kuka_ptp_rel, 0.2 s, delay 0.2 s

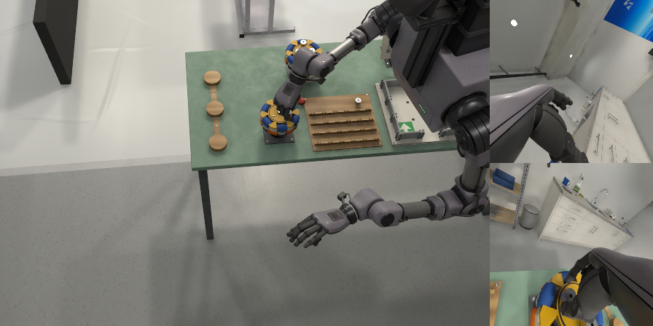R joints -34 36 126 40 -50 -18, 298 -320 953, 0 0 -100, 83 56 0, 19, tips 12 22 125, 22 67 126, 5 43 74, -11 40 66, -27 38 60. L joints -18 8 125 158 25 -167, 484 216 1095, 72 25 -65, -69 13 -71, 96, tips 15 12 123, 26 -105 124, 5 -106 125, -16 -106 122, -40 -102 103. Torso joints 632. Base. Camera 876 718 2556, -19 -48 -86, -94 35 1

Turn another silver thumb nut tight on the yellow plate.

R: PTP_REL {A1 -5.59, A2 7.07, A3 0.28, A4 1.02, A5 7.67, A6 3.87}
R: GRIP(13.7)
R: SET_thumb({thumb_x 0.6, thumb_y 1.5, thumb_z 0.0})
L: PTP_REL {A1 0.16, A2 0.50, A3 0.08, A4 0.01, A5 0.28, A6 0.35}
